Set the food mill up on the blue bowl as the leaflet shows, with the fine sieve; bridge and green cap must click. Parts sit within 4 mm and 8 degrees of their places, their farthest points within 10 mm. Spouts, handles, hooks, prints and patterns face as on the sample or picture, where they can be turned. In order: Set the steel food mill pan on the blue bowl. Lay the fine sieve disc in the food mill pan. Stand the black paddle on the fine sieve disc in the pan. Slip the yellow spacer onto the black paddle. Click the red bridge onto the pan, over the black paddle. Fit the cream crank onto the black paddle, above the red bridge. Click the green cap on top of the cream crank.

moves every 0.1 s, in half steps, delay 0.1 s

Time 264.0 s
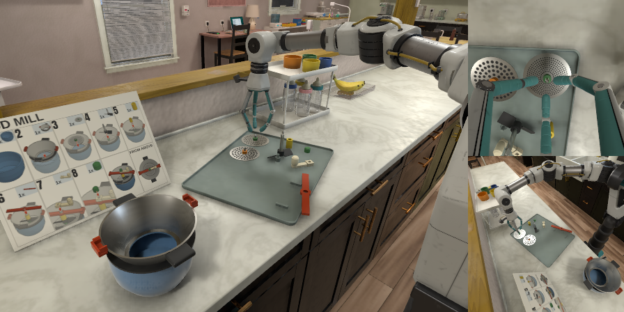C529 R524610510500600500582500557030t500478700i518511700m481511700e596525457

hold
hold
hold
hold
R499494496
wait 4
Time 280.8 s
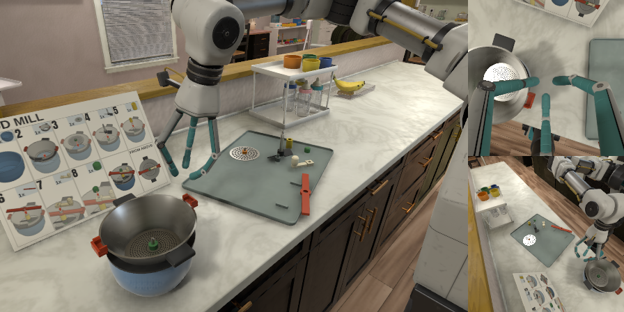C529 R483581392469594515581519555026t500480699i517510700m483510700e570498440

R562500582523504544500
R561500584523504544500
R568502590521504543500
R574500598519504541500e644520548
R579500608514506531500e658526544
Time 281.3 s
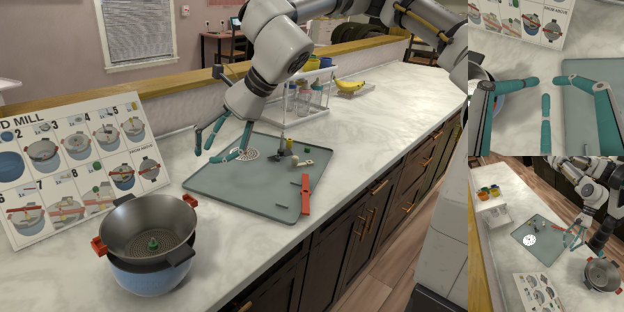C529 R493580411443577528575534557026t500480699i517510700m483510700e595498450

R582498613508506521500e667532534
R583500618500506506500e674540525
R583500618495504496500e670536510
R579498616488504484500
R576496612483504472500
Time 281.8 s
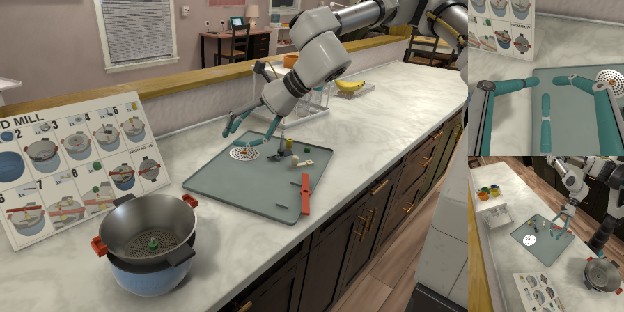C529 R507580432439573531574539555026t500480699i517510700m483510700e626504455

R568496603479506465500
R560496594476504460500
R556500587475504457500
R555500583473504457500
R558504581475504455500e493500502
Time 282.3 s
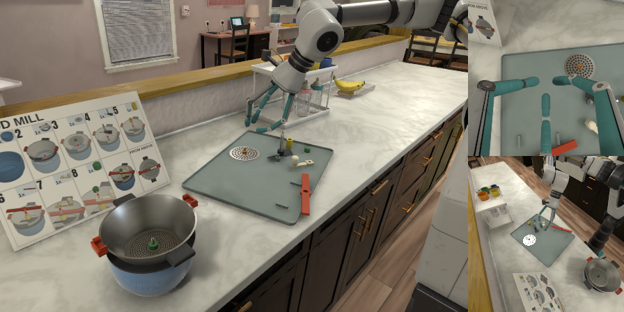C529 R522581454462591519585525547026t500480699i517510700m483510700e636506455

R558506581475504455500
R562510582475504455500
R563516585477504458500
R571528587480504463500
R573540586484504470500
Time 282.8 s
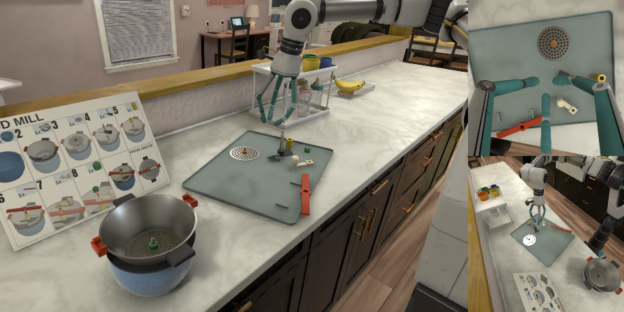C529 R534584468488599506590508543026t500480699i517510700m483510700e631507456

R562550568490502478500e498522506
R543548546
R523536521
hold
hold
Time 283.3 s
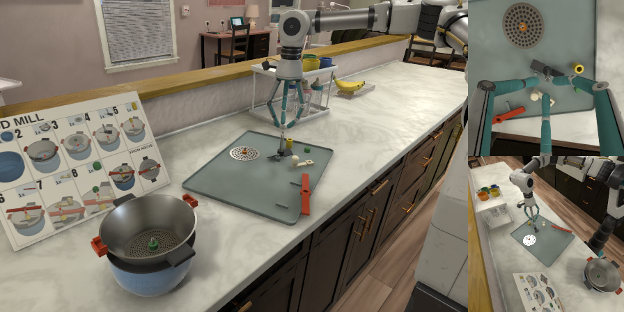C529 R545593480500600499591500542026t500480699i517510700m483510700e630510457

R501500498
hold
hold
R499510498
R497526497
R497546495
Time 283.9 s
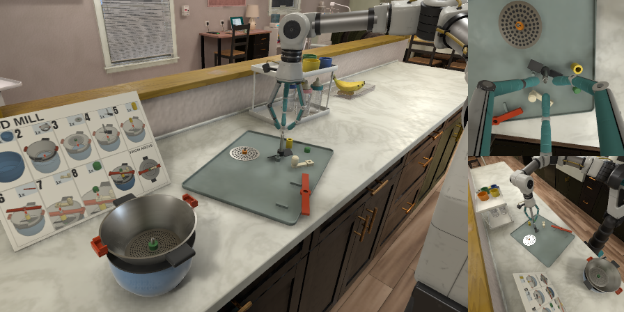C529 R545595480500600500591500541026t500480699i517510700m483510700e630511457

R497560497
R499566496
R499568496
R501556496
R501544498
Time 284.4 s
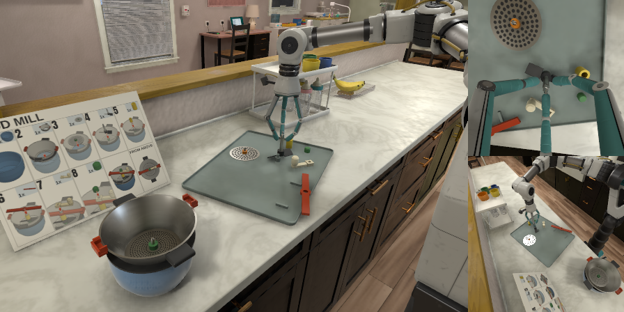C529 R544608480500600500591500541026t500480699i517510700m483510700e629516458

R501526498
hold
hold
Rt500502500i498499500m503499500
Rt500508500i493496500m505497500
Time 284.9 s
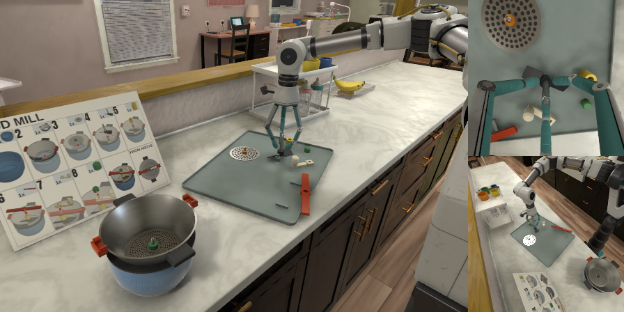C529 R544611480500600500591500541026t500480699i517510700m483510700e628517458

Rt500510500i496498500
Rt500504500i495497500m505497500
Rt500503500i496498500m505497500
Rt500503499i494497498m505497498
Rt500508498i490494496m510495496
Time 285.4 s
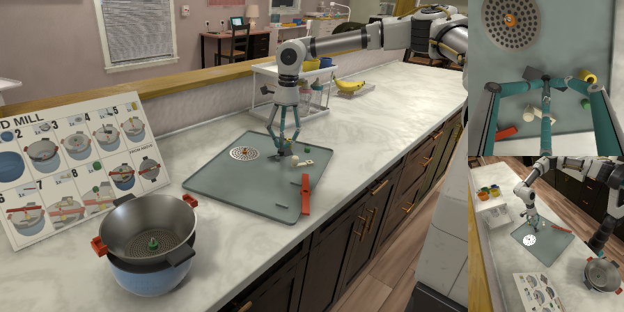C529 R544612480500600500591500541009t500489699i510506700m490506700e628517458

Rt500509497i489493495m511494495
hold
R499488496i489494495m511493495
R499478496t500508497i488494495e505488497
R499468496
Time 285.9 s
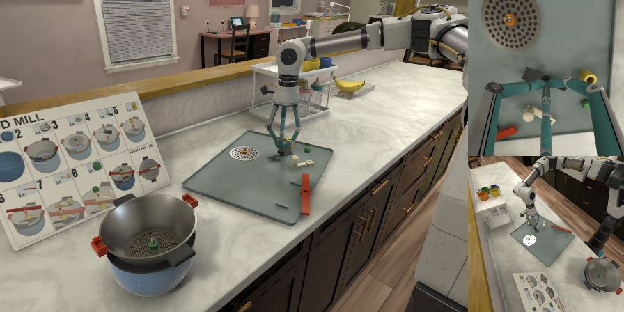C529 R544611480500600500591500541007t500491699i509505699m491505699e628517458

R501466496
R501474496m512493495
Rt500509497i488493495
hold
hold
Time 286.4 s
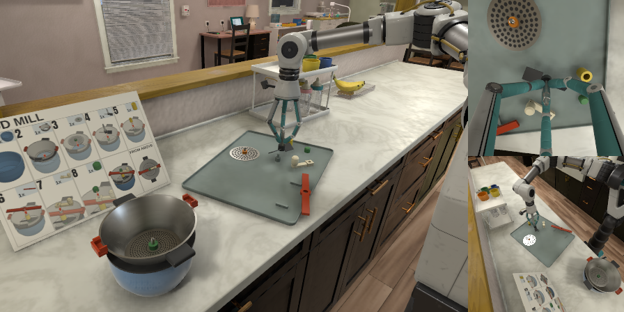C529 R544607480500600500591500541006t500491699i509505699m491505699e629515458

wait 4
R499496496
hold
hold
R497476495i487494495
R491456487501500502500
R478428469505500510500
R463412448510498517500
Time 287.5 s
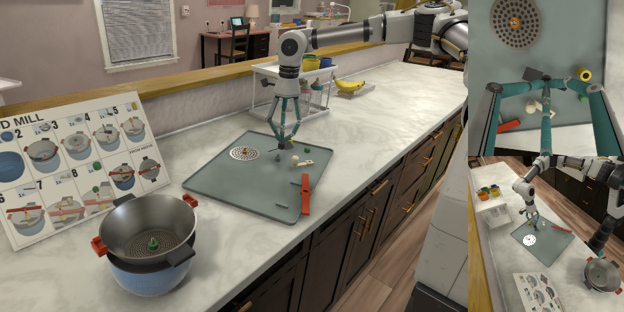C529 R543602478499600501591501541006t500491699i508505699m491505699e630513457

R450412429515496527500
R441424416519496535500
R439442409522496540500e545484488
R437452407523496544500
R440462406523496544500
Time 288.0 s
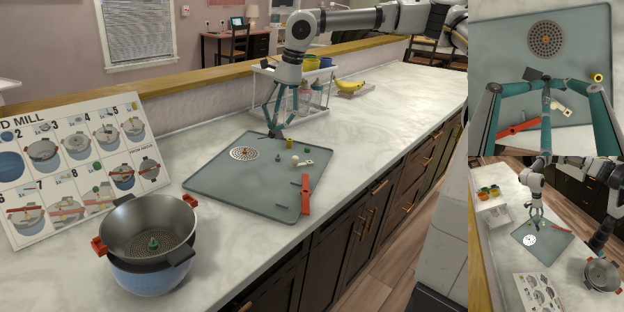C529 R531588464477596513588516545006t500491699i508505699m491505699e636508455

R440468406524494547500
R439474403525494545500
R437476401525494545500e502494499
R433480393523494544500e477488502
R429482386522494540500e446480505
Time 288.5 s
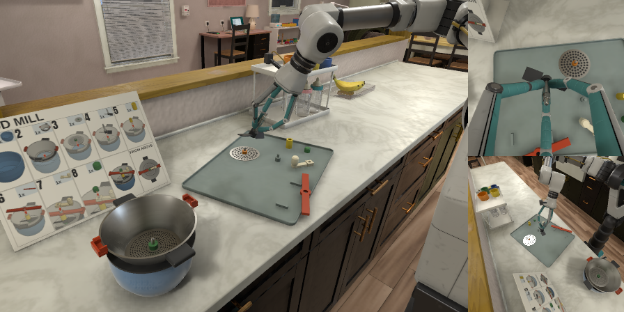C529 R517582447449582526579533551006t500491699i508505699m491505699e637507455

R423482378518494532500e409472505
R418482372513494520500
R414484371
R414484371502496499500e342458484
R416484372496496486500e335454465
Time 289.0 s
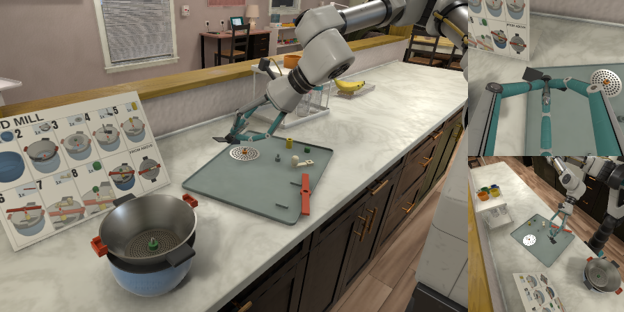C529 R501579424437572531572539557006t500491699i508505699m491505699e612500454

R418482374491496474500
R422484382485494465500
R426484389483494458500
R433484395480494455500
R434484398478494454500
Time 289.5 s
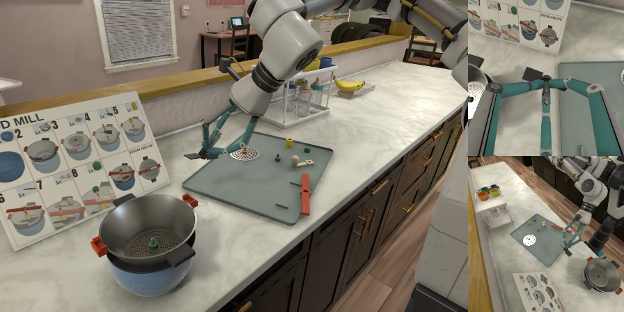C529 R488577401455586523578526557006t500491699i508505699m491505699e582493444

R436484398477494456500
R436486398477494456500
R436488396477496456500
R436488392477496456500
R434490383480496461500
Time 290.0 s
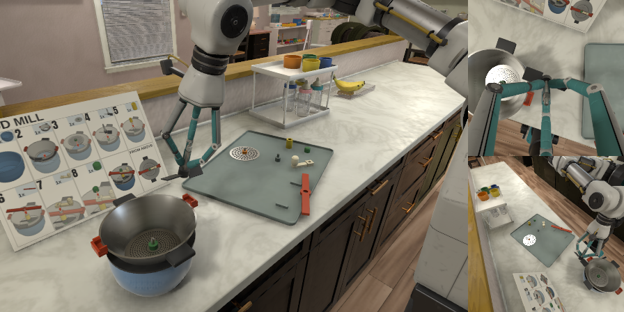C529 R477576381484598508582509556006t500491699i508505699m491505699e558497430

R434492377482496468500
R440496383488496478500
R452502401493498488500
R469522433e455516445
R486542463
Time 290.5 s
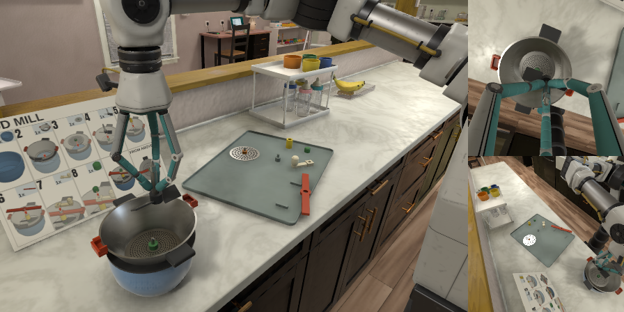C529 R468575361499600500582500558006t500491699i508505699m491505699e541502411

R494558486
R499560496
R501544498
hold
hold
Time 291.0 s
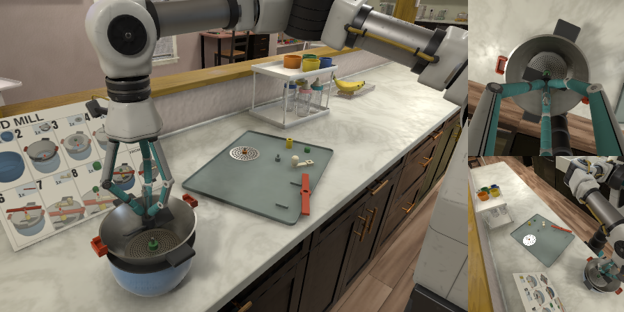C529 R467586358499600500582500558006t500491699i508505699m491505699e539506411

hold
hold
hold
Rt500510496m512494495
hold
hold
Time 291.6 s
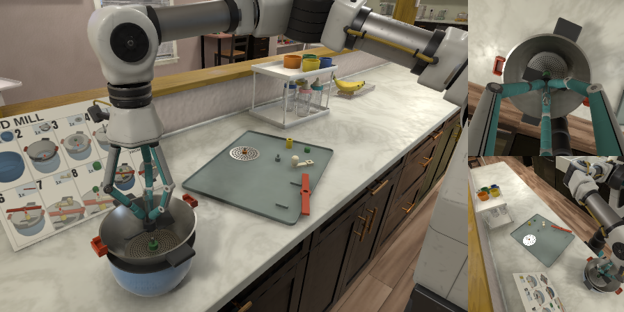C529 R467586358499600500582501558006t500492698i508506699m491506699e539506411

hold
R502510499501500498500
R502522499501502496500
R501534498
R501536496503502497500
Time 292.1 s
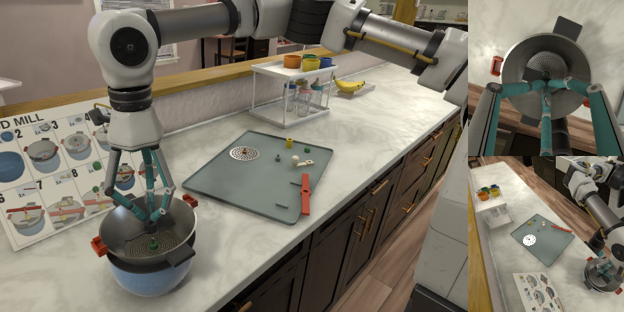C529 R467589358501600500582499557006t500492698i508506699m491506699e538508411

R501534496
R501528496
R501524498
R501520498
R501514498
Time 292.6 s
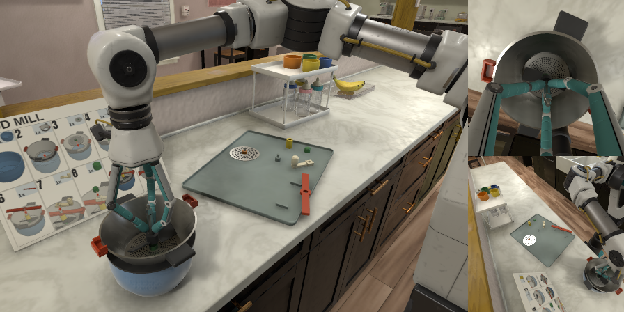C529 R467595358501600501582498557006t500492698i508506699m491506699e537510410

hold
hold
hold
hold
Rt500504499i493497498m506496498
Rt500501500i500500501m500500501
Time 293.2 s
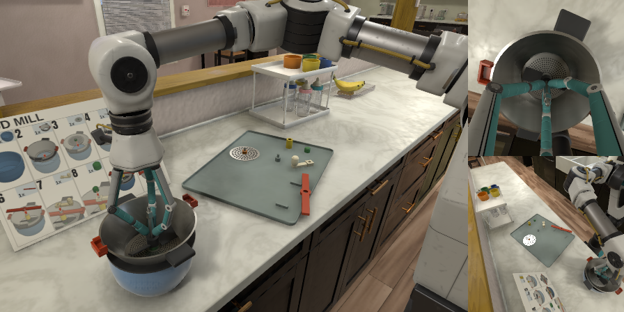C529 R467596358501600501582498557007t500492698i509506699m491506699e537511410

Rt500499500i501500500m499500500
R501500498t500498499i501501499m499501499
Ri502501499m498501499
Rt500498500i502501500
Rt500495501i504502500m496502500
Rt500494501
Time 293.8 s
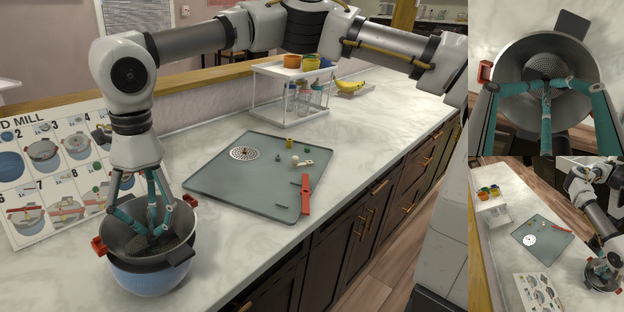C529 R467596358501600501582498557015t500487698i512508699m487508699e537511410

Rt500495501i503501500
Rm499500501
hold
hold
R501478496
R501454496
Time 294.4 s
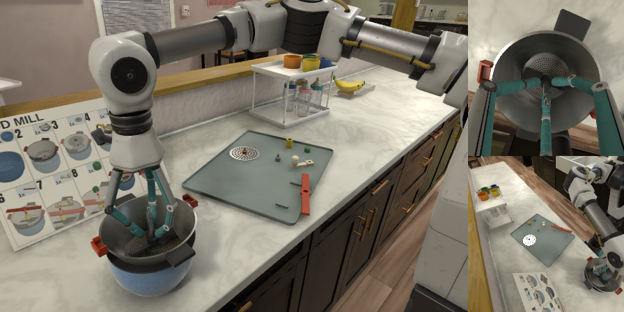C529 R467595358501600501582498557022t500483699i515509699m485509700e537511410

R501426498
R502410499
R506414508
R512430522t500497500i503502500m497501499
R528450554501500502500t500494501i505503501m495503500
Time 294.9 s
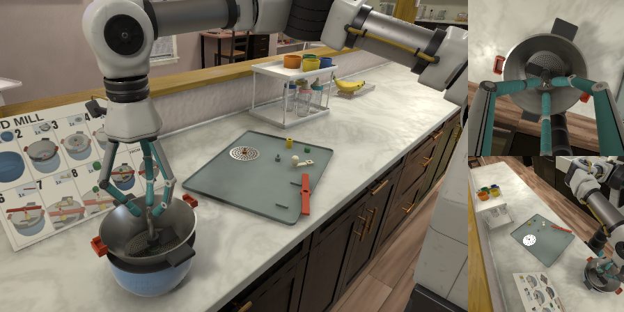C529 R468581359501600501582498557024t500482699i516509699m484509700e539504410

R544470586503500505500t500495500
R560484611507502512500
R571492622512504522500
R575500622518506530500e621462602
R575502615522508538500
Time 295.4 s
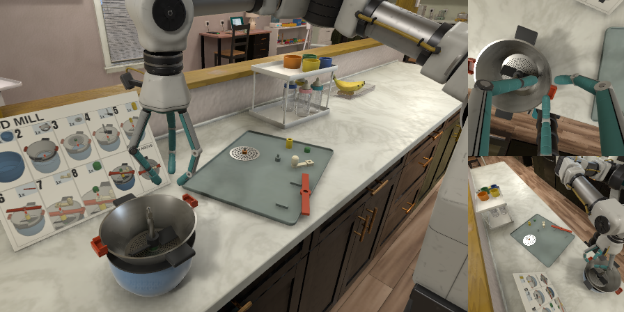C529 R477578380491599507583504555033t500477699i520512700m480512700e555498428

R573506608525508543500
R572508604525508545500
R571510600525508545500
R571512600525508545500
R571514600524508547500
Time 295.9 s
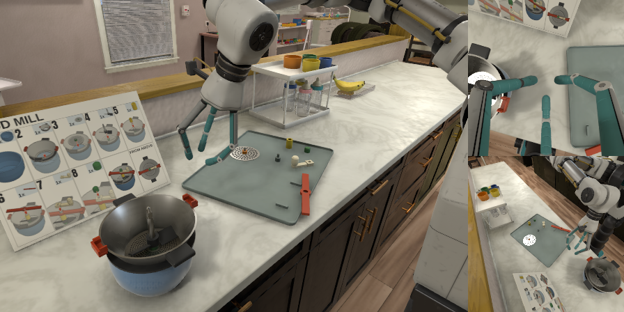C529 R490579405460588525582522552033t500477699i520512700m480512700e581493443

R574514603522506546500
R579514608519506543500e652528550
R583514616515508535500e665540548
R584514620509508528500e674550538
R585514623501508517500e680556525
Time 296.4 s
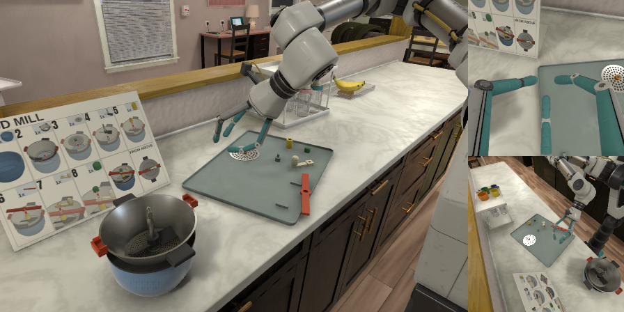C529 R502581426441573535577537552033t500477699i520512700m480512700e610498453

R585516624496508507500e676552509
R587516625490510497500
R585514624483510487500
R581514621478510477500
R576514618474508467500
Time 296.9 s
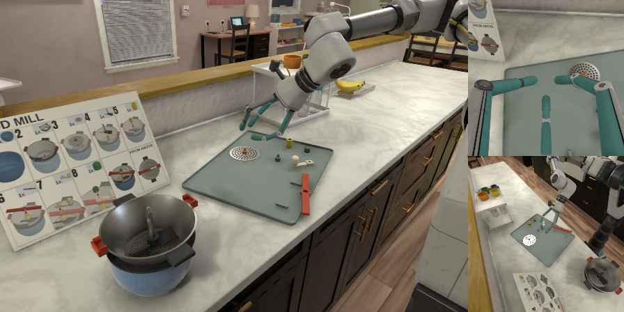C529 R520585454447579532582538543033t500477699i520512700m480512700e640507454

R570514610471508463500e546516492
R567516605470508460500e515508498
R567516601469508458500
R567520599469508458500
R568526597470508458500
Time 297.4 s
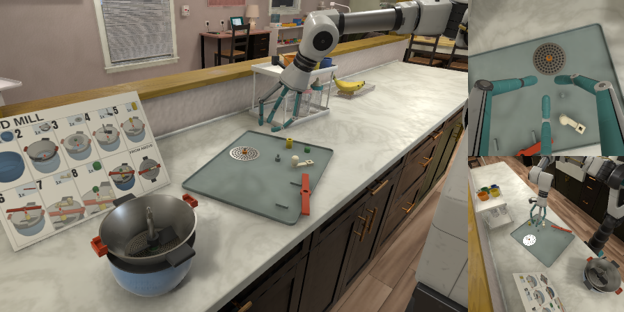C529 R535590474473595516592521532033t500477699i520512700m480512700e643509454

R569532599470508458500
R573542600474508459500
R574556598477508464500e448518514
R572568590483506472500
R556572566
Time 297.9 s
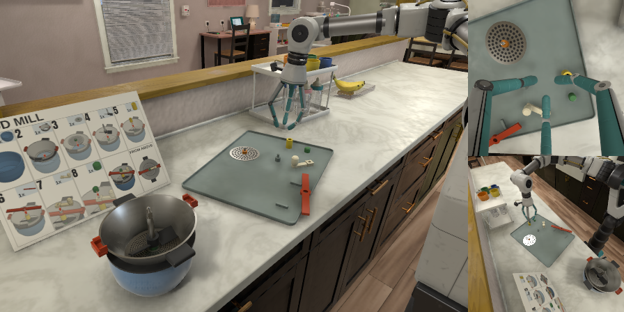C529 R549600491496600502597504526033t500477699i520512700m480512700e634512457

R538566542496502491500
R522546519
hold
hold
R501500498
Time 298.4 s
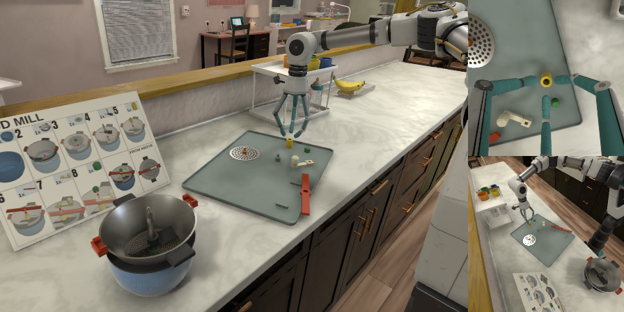C529 R554608497500600500597500525033t500477699i520512700m480512700e632516458

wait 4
R499496496
hold
hold
R499512496
R499528496
R499540496
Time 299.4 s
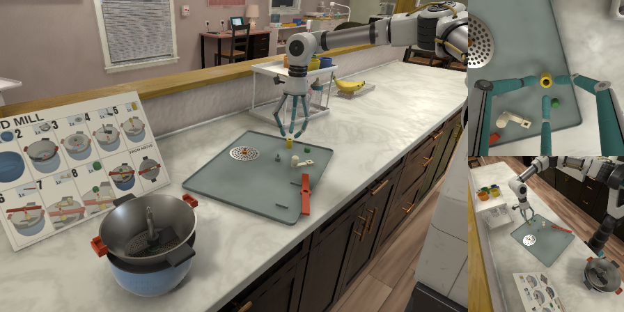C529 R554610497500600500597500525033t500477699i520512700m480512700e632516458

R499538496
R499526496
hold
R501504496
Rt500502500i497498500m503498500
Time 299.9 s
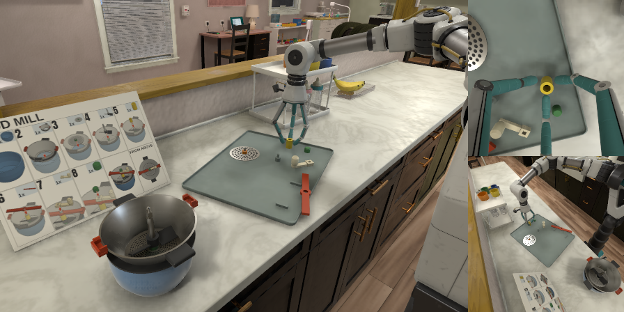C529 R554616497500600500597500525033t500477699i520512700m480512700e631519458

Rt500505500i495497500m505497500
Ri495497500
Rt500504500i496497500m505497500
Rt500501500i498499499m502499499
Rt500505498i493496497m507496497
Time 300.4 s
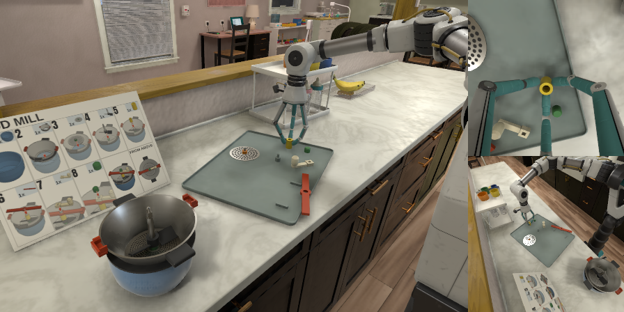C529 R554616497500600500597500525020t500483699i514508700m486508700e631519458

R499494496t500509497i488493495m512493495
R499486496t500510497i486492495m513492495
R499476496
R499470496
R501468496
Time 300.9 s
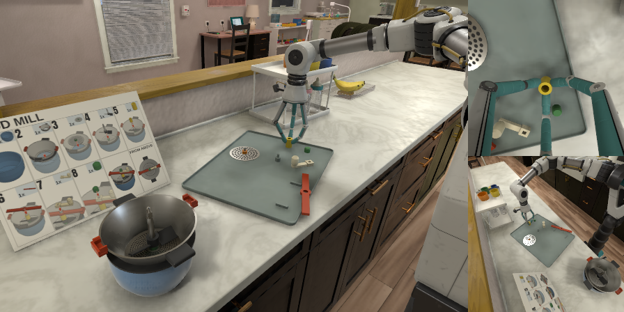C529 R554614497500600500597500525016t500484698i512507699m488507698e632518458

R501476498
R501484498
hold
hold
hold
